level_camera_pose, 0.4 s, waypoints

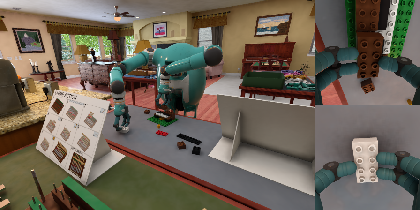R -209 410 792, 0 100 0, 33 0 95, 25, tips 0 -23 130, 12 19 131, -12 19 131. L 20 359 987, -13 99 -10, -69 -16 -71, 26, tips 0 23 130, 12 -19 130, -12 -19 131. Base. Camera 436, -1 33 94, 100 4 0
R448603448500600500533500595025t500500500i500500500m500500500 L505590497487599490431484429026t500500500i500500500m500500500 B500500500

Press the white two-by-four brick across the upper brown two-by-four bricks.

R448602448500600500533500595010t500509496i500493497m500493497 L505590497488599490431484430011t500489493i500506498m500507497
